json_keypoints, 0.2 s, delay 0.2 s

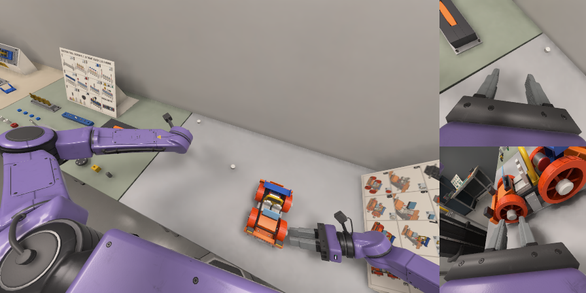R 296 -178 902, -7 92 -39, 90 -11 -42, 27. L 534 348 957, 56 44 -70, 61 -79 0, 57. Base. Camera 121 23 1521, 59 18 -79, 30 -95 0
{"right": {"points": [304.7, -288.1, 948.8, 275.0, -175.3, 911.9, 317.7, -180.6, 891.9]}, "left": {"points": [466.4, 295.2, 1041.1, 557.2, 317.5, 956.8, 510.2, 377.9, 956.9]}, "base": [0.0, 0.0, 0.000]}

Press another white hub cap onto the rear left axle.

{"right": {"points": [352.3, -332.1, 1041.7, 333.6, -219.1, 998.7, 374.1, -230.7, 976.8]}, "left": {"points": [598.6, 295.1, 1035.0, 689.4, 316.8, 950.4, 642.6, 377.4, 950.4]}, "base": [0.1, 0.0, 0.000]}
